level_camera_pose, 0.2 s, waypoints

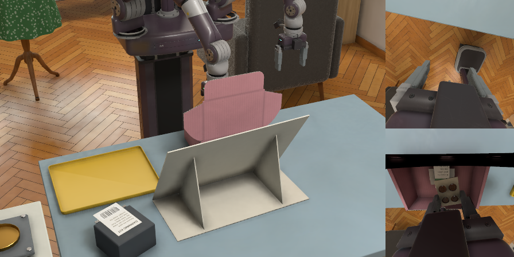R 61 933 1606, -1 100 -1, -86 -1 -51, 49. L 354 915 1942, 0 100 0, -94 0 -35, 94. Base. Camera 1044, -1 52 85, 100 2 0
R515733651499600499414499449049 L589729736500600500406500465094 B500500500

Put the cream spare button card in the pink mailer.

R522740650500600499408499461040 L588729736 B499501500
